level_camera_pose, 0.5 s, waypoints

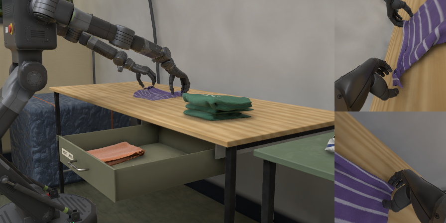R 55 253 2012, 2 100 2, 82 -2 57, 51, tips 15 14 124, 21 80 125, 4 79 125, -12 79 122, -28 81 109. L -114 241 2249, 33 89 33, -93 24 28, 51, tips 15 -13 124, 21 -80 125, 4 -79 125, -13 -78 122, -28 -81 110. Base. Camera 1062, 0 18 98, 100 0 0
R514563753502600502582498557051t500500500i500500500m500500500r500500500l500500500 L471560812533589533407524528051t500500500i500500500m500500500r500500500l500500500 B500500500

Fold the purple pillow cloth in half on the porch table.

R514563753503600503582496557051t500499500m500501500r500501500l500502500 L471560812533589533407524528050t500499500i500501500m500499500r500499500l501499499
